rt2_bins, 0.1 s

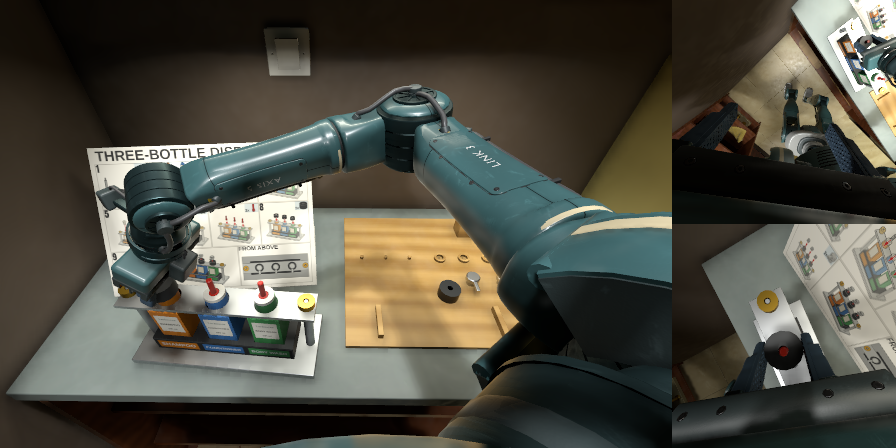R 501 0 158, 35 24 -91, 62 -79 3, 42. L 330 253 542, 0 0 -100, 0 -100 0, 110. Base. Head -35 41. Camera 97 -49 549, 61 -43 -66, -58 -82 0

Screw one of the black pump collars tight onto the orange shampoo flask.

0 128 128 128 128 128 128 179 128 128 128 128 128 128 0 128 128 128 128 128
